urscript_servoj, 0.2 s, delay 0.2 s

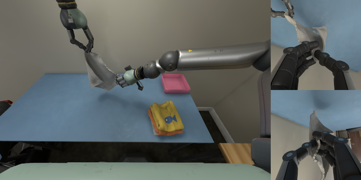R joints 108 32 -108 118 -25 -11 19, 541 96 228, 37 72 -59, -90 45 -1, 2, tips 0 -6 143, 23 2 144, 0 13 148, -23 4 144. L joints 148 14 -146 72 -80 62 53, 581 244 404, 1 -1 -100, -30 95 -1, 0, tips 0 5 142, 23 -2 144, 0 -13 148, -23 -4 144. Torso joints 658. Base. Head 0 49. Camera 133 0 602, 66 0 -75, 0 -100 0
servoj([1.8867, 0.5667, -1.8896, 2.0564, -0.4430, -0.1926, 0.3394]) # right
rq_move(251) # right
set_thumb([0.000, -0.006, 0.143]) # right
set_index([0.023, 0.002, 0.144]) # right
set_middle([0.000, 0.013, 0.148]) # right
set_ring([-0.023, 0.004, 0.144]) # right
servoj([2.5748, 0.2384, -2.5522, 1.2583, -1.4002, 1.0852, 0.9183]) # left
rq_move(255) # left
set_thumb([0.000, 0.005, 0.142]) # left
set_index([0.023, -0.002, 0.144]) # left
set_middle([0.000, -0.013, 0.148]) # left
set_ring([-0.023, -0.004, 0.144]) # left
set_torso([0.658])
set_base([0.000, 0.000, 0.0000])
set_head([0.0017, 0.8492])

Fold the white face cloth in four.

servoj([1.9623, 0.5717, -1.8752, 2.0381, -0.5255, -0.0260, 0.3507]) # right
rq_move(255) # right
set_thumb([0.000, 0.003, 0.138]) # right
set_index([0.023, 0.002, 0.143]) # right
set_middle([0.000, 0.002, 0.144]) # right
set_ring([-0.023, 0.001, 0.143]) # right
servoj([2.6071, 0.3759, -2.5311, 1.3406, -1.3289, 1.1082, 1.1333]) # left
set_thumb([0.000, -0.004, 0.138]) # left
set_index([0.023, -0.003, 0.144]) # left
set_middle([0.000, 0.000, 0.143]) # left
set_ring([-0.023, -0.003, 0.144]) # left
set_base([0.000, 0.000, 0.0001])
set_head([0.0046, 0.8503])
